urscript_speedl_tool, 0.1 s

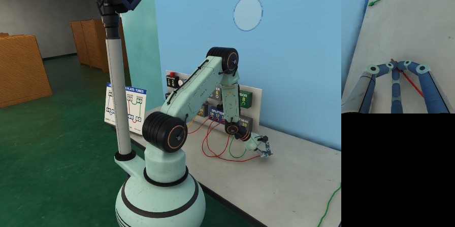R 444 697 962, 72 69 -4, -68 69 -26, 5, tips 0 -11 147, 8 1 143, -12 0 144. Base. Camera 738, -3 41 91, 100 7 0

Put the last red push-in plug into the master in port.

speedl(in_tool([0.024, -0.011, -0.041, 0.02, 0.03, -0.03]), a=5)
rq_move(246)
set_thumb([0.000, 0.000, 0.000])
set_index([0.000, 0.000, 0.000])
set_middle([0.000, 0.000, 0.000])
set_base([0.000, 0.000, 0.00])
